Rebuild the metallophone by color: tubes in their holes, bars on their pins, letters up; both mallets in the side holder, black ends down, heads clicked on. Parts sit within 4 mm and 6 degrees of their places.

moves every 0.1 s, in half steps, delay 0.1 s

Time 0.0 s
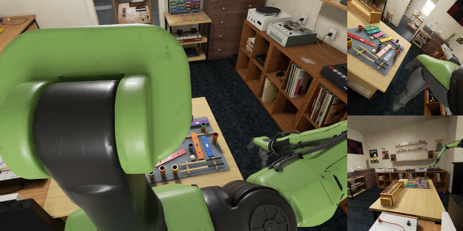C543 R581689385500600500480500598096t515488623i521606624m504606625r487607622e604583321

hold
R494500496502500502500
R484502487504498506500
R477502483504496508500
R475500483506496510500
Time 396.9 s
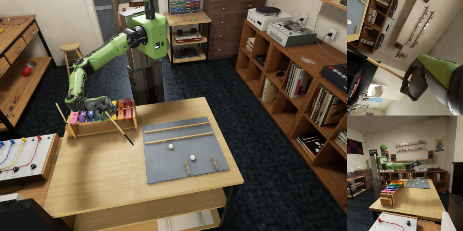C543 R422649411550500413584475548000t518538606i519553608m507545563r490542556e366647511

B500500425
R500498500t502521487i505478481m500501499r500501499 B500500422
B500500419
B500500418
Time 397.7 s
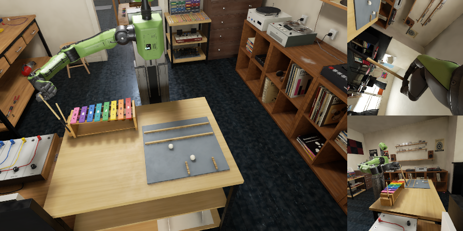C543 R337648445506500400597475505000t518538606i519553608m507546563r490543556e331647559

B500500435
B500500441
B500500449
R504500497 B500500457
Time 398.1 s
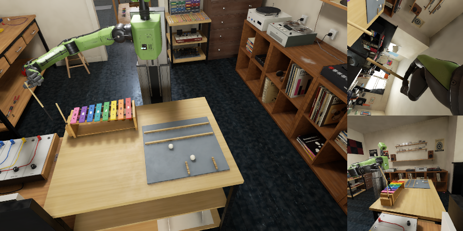C543 R306649471486500401596475486000t518538606i519553608m507546563r490543556e324647584

B500500466
B500500476
R501498498 B500500486
R503498497
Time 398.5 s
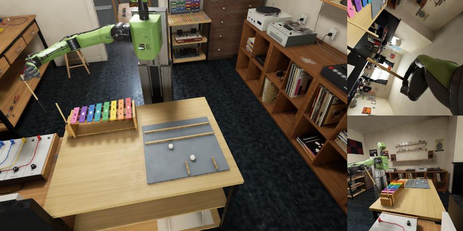C543 R293649487475500403594475476000t518538606i519553608m507546563r490543556e322647597

hold
hold
hold
hold
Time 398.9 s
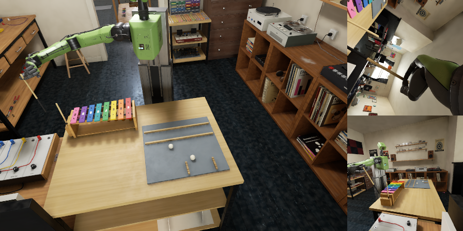C543 R292648488474500403594475475000t518538606i519553608m507546563r490543556e322647599

R509502510501492504500
R518504517505484509500
R525504526506480513500
R531506532507474515500
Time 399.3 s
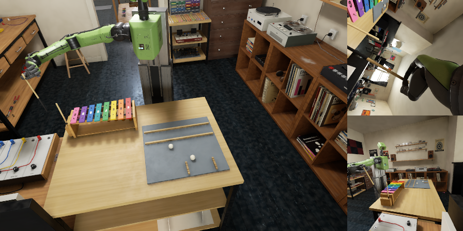C543 R294649490480501402596478480000t518538606i519553608m507546563r490543556e322646599

R534506535507472515500
R534506535507472515500
R532506536507472515500
R532506536509472516500
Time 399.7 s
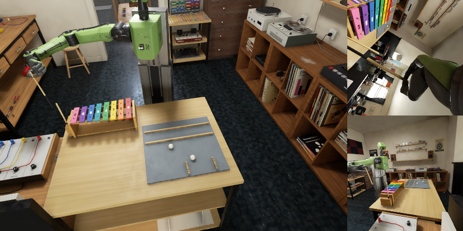C543 R302650497499504400599490498000t518538606i519553608m507546563r490543556e321640600

R532506536509472514500
R532504534507472515500
R525502528505476511500
R519502521505482509500
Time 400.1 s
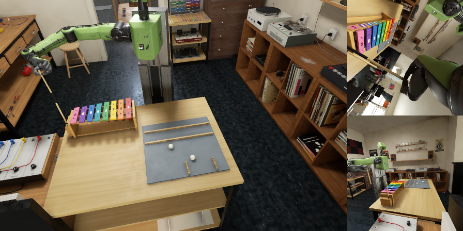C543 R309652505518511402598500519000t518538606i519553608m507546563r490543556e321633600

R512502513
R506500505501496502500e500496500
hold
hold
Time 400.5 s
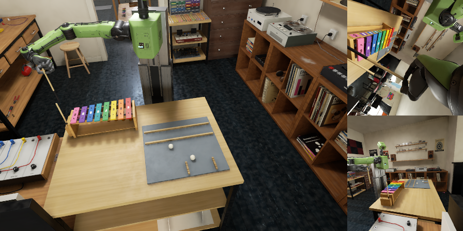C543 R312652508526513404596504527000t518538606i519553608m507546563r490543556e321629599

hold
R500500500
R510502491500502500500
R523504474500504500500
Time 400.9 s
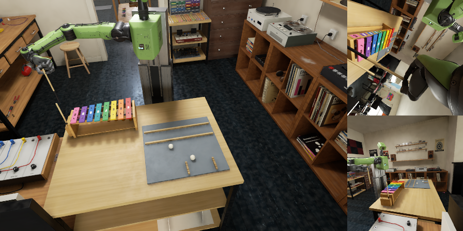C543 R312653508526514404596504527000t518538606i519553608m507546563r490543556e321630599

R538506459500506500500
R547508450500508500500
R547514450499512498500
R543524455499514498500
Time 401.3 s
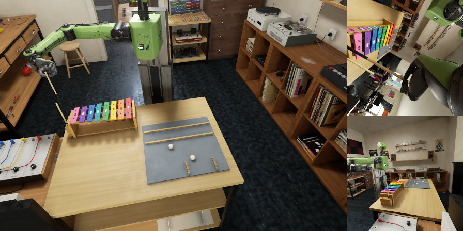C543 R319654500522514403597504523000t518538606i519553608m507546562r490543556e321630599

R532540467500514500500
R517560482500514500500
R508564493500514500500t502520487i505478480
R501554497500510500500
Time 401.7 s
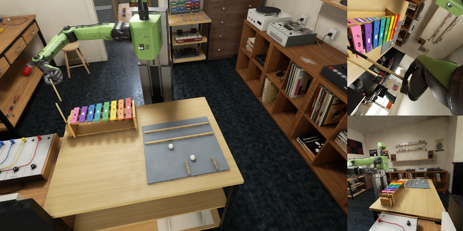C543 R325663493512513402599503512000t518538606i519553608m507546562r490543556e321635600

R500536500502508499500
hold
hold
R503500501
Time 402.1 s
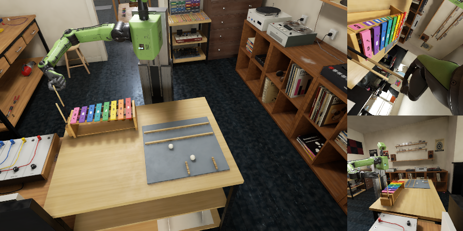C543 R325670492506514401600503507000t518538606i519553608m507546562r490543556e321639602

hold
hold
R502508499499502503500
R504514499
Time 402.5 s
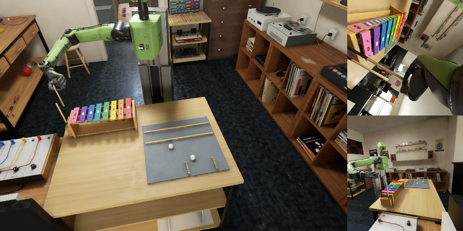C543 R325671492506514401600503507000t518538606i519553608m507546562r490543556e321639602

R502518499500504500500
R500516500500504500500
R500510500
R502504499500502500500
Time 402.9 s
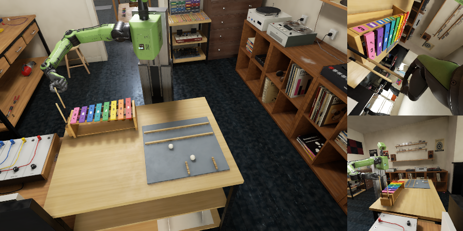C543 R325674492504513401600504504000t518538606i519553608m507546562r490543556e321641602

hold
hold
R500516500500504500500
R500534500500510500500
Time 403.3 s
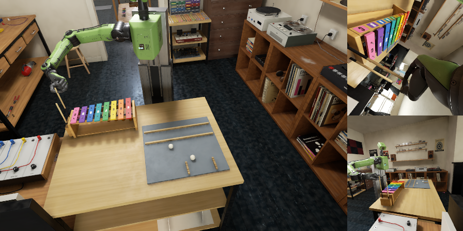C543 R326675492503513401600504503000t518538606i519553608m507546562r490543556e321641603

R500546500500514500500
R502548499500516500500
R502544499500514500500
R503536501502512499500
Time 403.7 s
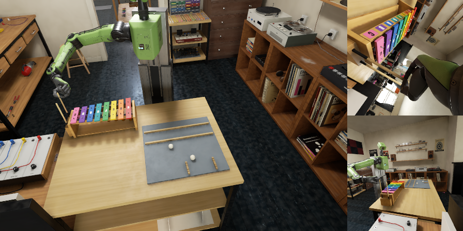C543 R325685492492513401600503493000t518538606i519553608m507546562r490543556e323648605

R500522500502508499500
R500508500
hold
hold
Rt501511495i503487491
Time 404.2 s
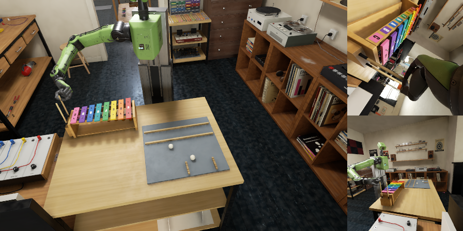C543 R325689492488514402599503488000t518538606i519553608m507546562r490543556e324651606

Rt500501500i500499500
Rt500498500i500501500
Rt500497500i500503500
Rt500496500i500504499
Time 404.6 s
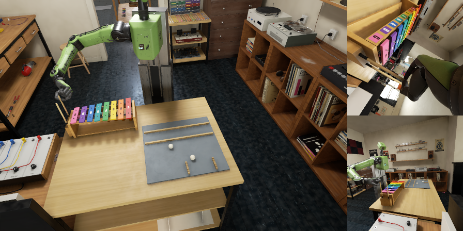C543 R325689492488514402599503488000t518536607i519554609m507546562r490543556e324651606

Rt500493501i499510499m500499503r500499502
Rt499491499i498512499m500498507r500499505
Rt500494500m500498507r500499505
Ri499505500m500499507r500499505
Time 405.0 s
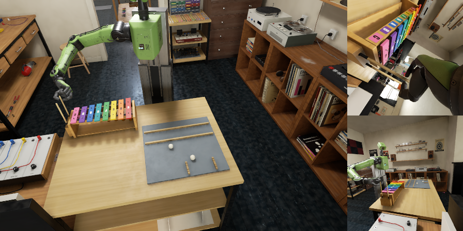C543 R325689492488514402599503488011t517528606i518565608m507544567r490542559e324651606

Rt500499500m500500505r500499505
R501498502500498500500m500500504r500499504
R500494506500494500500r500499504
R500488513500488500500r500499502
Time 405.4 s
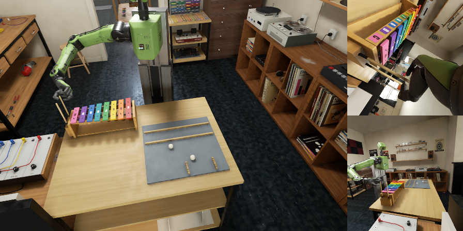C543 R325688493489514402599503489014t518526606i517568608m507543573r490541564e324651606

R501484516500484500500
R503478522500478500500
R503472529500474500500
R501470531498474501500
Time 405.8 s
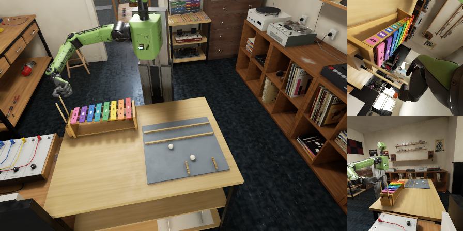C543 R326684497503514401600503503014t517526606i517568608m507543574r490540566e323647605

R503472529498476501500
R502480520500482500500
R501490510
hold
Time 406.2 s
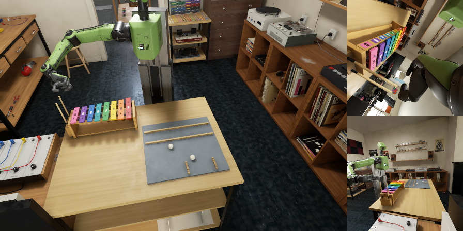C543 R326679502518513402598503518014t517526606i517568608m507543574r490540566e322642603

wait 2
Rt500498504i500504506m499500505
Rt500488514i500516515m499505523
Rt500475518i504529517m498528544
Rt499468513i506531510m499552544
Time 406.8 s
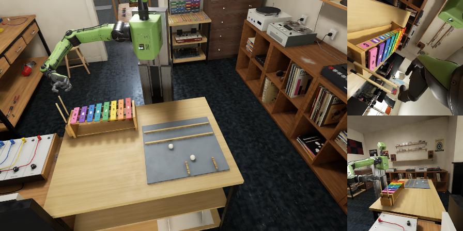C543 R327679502518513403598503518026t518520615i517578619m507544588r490540566e322641603

Rt499474504i505519502m500552528
Rt498486499i504509499m503536508
Rt498494498i502503499m502519500
hold
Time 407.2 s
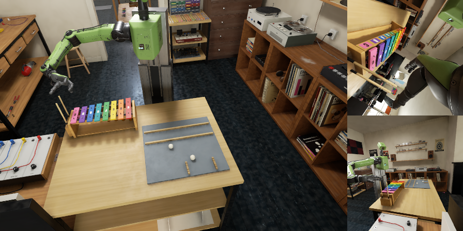C543 R327679502518513403598503518096t516490624i523603625m506600625r490540566e322642603

Rm500505500
hold
hold
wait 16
R500496487500508494500t500511502i500492501m500495500
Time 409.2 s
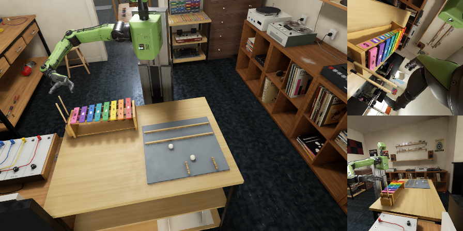C543 R326679502518513403598503518096t515488623i524606624m506607625r490540566e322642603

R501494475500516487500t500517502i500486501m500488500
R499490465498522482500t500516501i500486501m500488500
R498488459497524478500t500512500i500489500m500488500
R496488455497526478500t500511500i500489500m500488500
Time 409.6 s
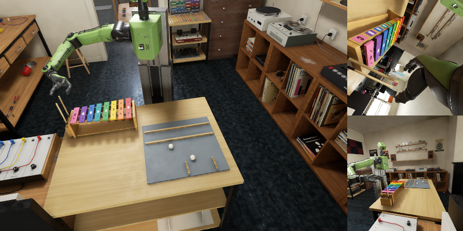C543 R326678496507512401600493506074t515504625i524592626m506595625r490540566e322646604

R496488453499528477500t500514500i500489500m500488500
R496488453499528475500t500507500i500489500m500488500
R496488455499526475500t500503500i500495500m500488500
R495486458499526475500t500502500i500495500m500495500
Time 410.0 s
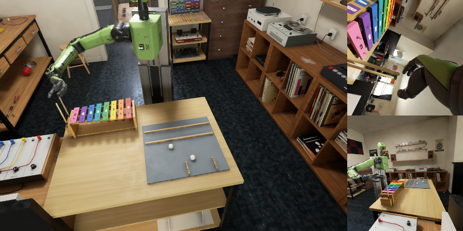C543 R324675486489511401596475487048t515516625i524578626m506581625r490540566e325656604

R495486458499526477500i500497500m500496500
R496486459497526478500t500499500i500499500m501500500
R496488461497526476500t501507499i500496499m500495499r500500499
R499490463499526475500t500502500i500499500m500499500r500500501
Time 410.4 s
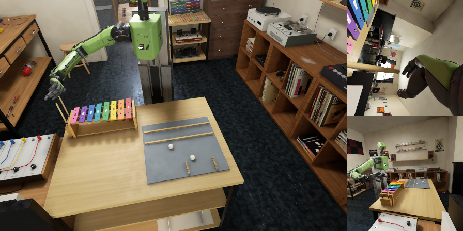C543 R322672477472513405586459469044t515517625i524575626m506576625r490540566e328665601

R501492464499526475500t501508499i500495499m500497499r500500499
R502492466499526475500t500499500i500501500m500501500r500500501
R503492468499526477500
R503492468501526477500m500501501
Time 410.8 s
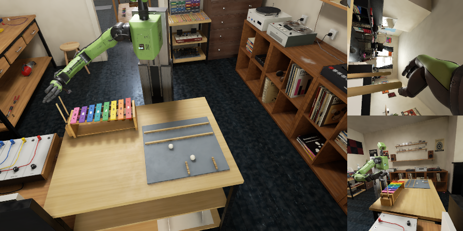C543 R322671470458520412569444454036t515522624i524573625m506573625r490540566e333674596

R501494468501526475500
R503496468501526475500
R502500466503526476500
R503506463505524475500
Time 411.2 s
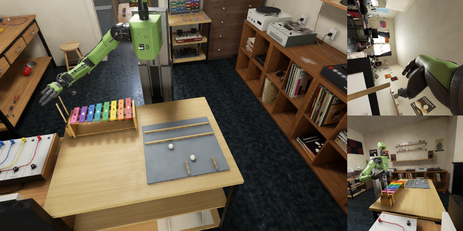C543 R322670464446530421547433442039t515520624i524574625m506574625r490540566e339683588

R503512461507522475500
R506518458509522474500
R509524455513520473500
R513530454514518472500
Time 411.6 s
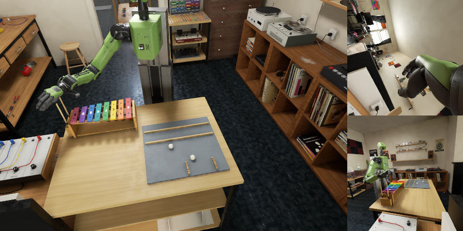C543 R322674455441545433523430432039t515520624i524574625m506574626r490540566e350691575

R514534456517514474500
R515536455519512473500
R517536455519512473500
R520534456521510473500
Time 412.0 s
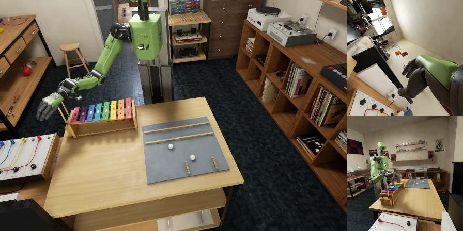C543 R326682446445565447502437422039t515520624i524574625m506574626r490540566e360693560

R520532458521510473500
R520526464520508477500
R518520471517506480500
R512512484
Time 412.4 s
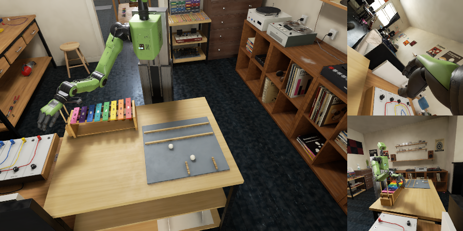C543 R330689438456581461486451414039t515520624i524574625m506574626r490540566e368689546

hold
R501500502500500500500
hold
hold
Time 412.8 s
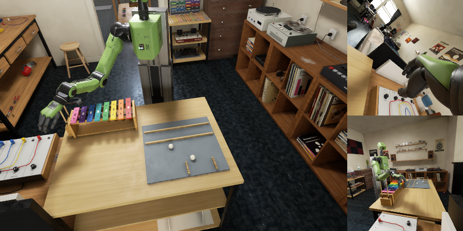C543 R331690437459583463484454413039t515520624i524574625m506574626r490540566e369687543

hold
R500500500 B500500505
B500500515
B500500527
R503500497 B500500538
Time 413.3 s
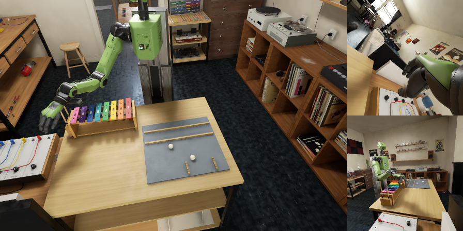C543 R334690435459583462486454413039t515520624i524574625m506574626r490540566e370687542

B500500548
R504500499 B500500556
B500500563
R502500500500500500500 B500500570
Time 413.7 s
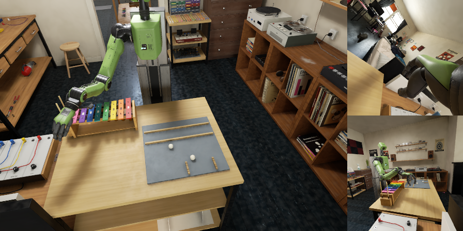C543 R359691421465583457498454411039t515520624i524574625m506574626r490540566e380687531

B500500575
B500500577
R502498500 B500500579
B500500579
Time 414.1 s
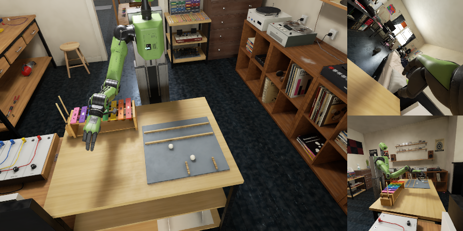C543 R402691405475583451517454413039t515520624i524574625m506574626r490540566e399687518

B500500578
B500500575
B500500570
B500500564
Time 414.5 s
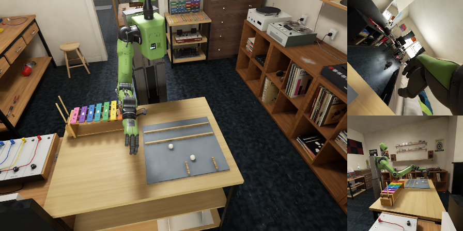C543 R451690400487583446537454419039t515520624i524574625m506574626r490540566e421687508

B500500556
B500500548
R497500501 B500500538
B500500528
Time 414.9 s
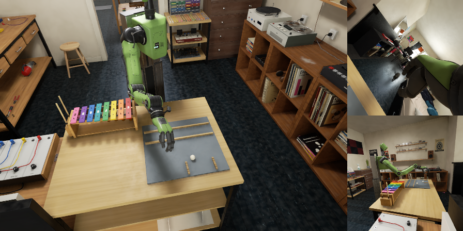C543 R487690403497583445551454427039t515520624i524574625m506574626r490540566e439687505

B500500517
R497500501
hold
hold
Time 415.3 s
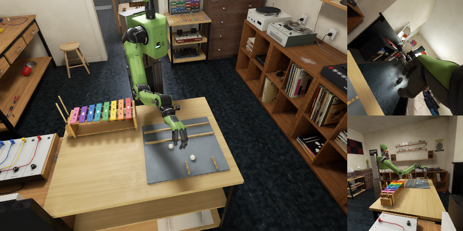C543 R498690405500583445555454430039t515520624i524574625m506574626r490540566e444687504

hold
hold
R509518505507502500500
R519538511517502499500
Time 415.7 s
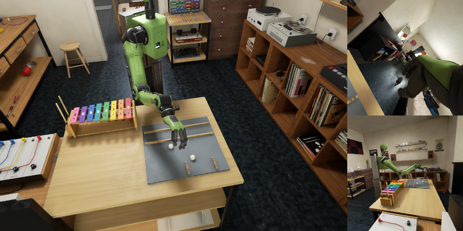C543 R498690405500583445554454430039t515520624i524574625m506574626r490540566e444687504

R527554516524504498500
R533564519527504498500
R535570523530506497500
R535574528532506498500
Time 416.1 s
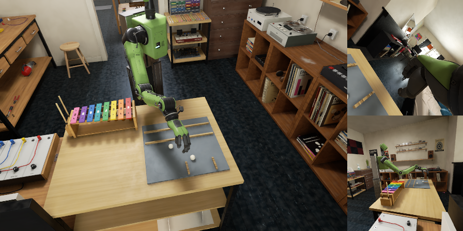C543 R503702409500591459552465422039t515520624i524574625m506574626r490540566e449686505

R536572533532506498500
R535572535532508498500
R534570537530508497500
R532564536527508498500
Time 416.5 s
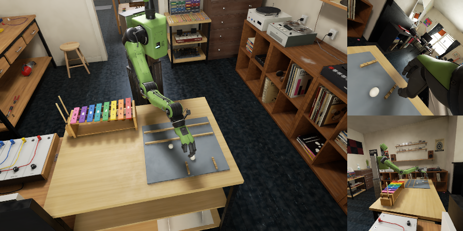C543 R510718417500598482547484413039t515520624i524574625m506574626r490540566e456684506

R526554534523506500500
R521540527516504500500
R511522516509502501500
R504506505
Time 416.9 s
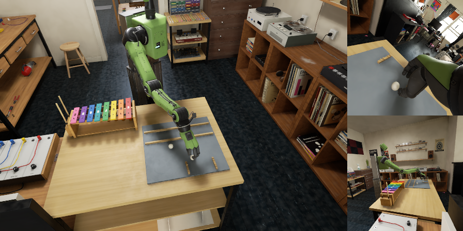C543 R516730424500600499543499410039t515520624i524574625m506574626r490540566e462681506

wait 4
R502500501
hold
hold
hold
R500516500
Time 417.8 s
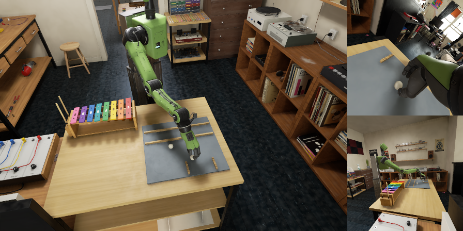C543 R517731425500600500543500410039t515520624i524574625m506574626r490540566e463681506

R498532499500500500500
R498538499
R501532498
R500520500
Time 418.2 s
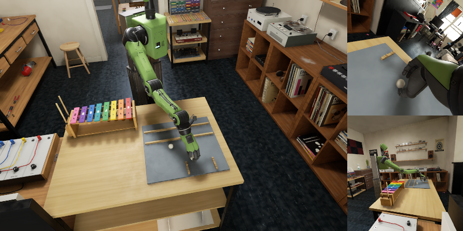C543 R516736425500600500543500410039t515520624i524574625m506574626r490540566e463680506

R500506500500500500500
hold
hold
Rt500504500i500497500m500495500
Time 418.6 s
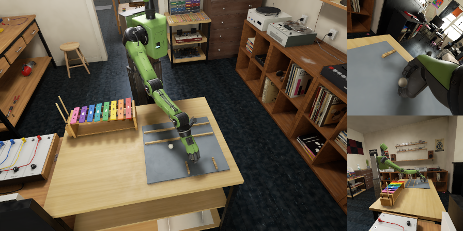C543 R516739425500600500543500410039t515520624i524574625m506574626r490540566e464679506

Rt500505500i500496500
Ri500496500m500494500
Rt500504500i500496500m500494500
Rt500503500i500496500m500494500
